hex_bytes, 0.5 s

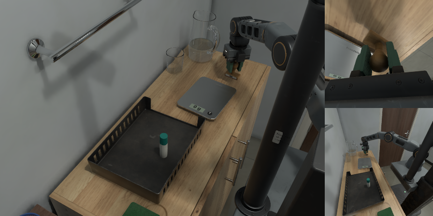R 300 744 1052, 0 100 0, 98 0 21, 30. Camera 821, 0 68 73, 100 0 0

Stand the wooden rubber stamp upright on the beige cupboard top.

80880195E800800800FFF
